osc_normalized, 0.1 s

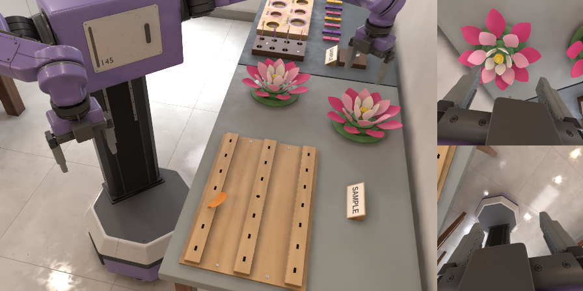R 421 -212 234, 0 0 -100, 0 -100 0, 94. L 455 572 191, 0 0 -100, -99 -16 0, 94. Base. Camera 1058 -286 840, -60 37 -70, 52 85 1

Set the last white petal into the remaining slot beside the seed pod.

done
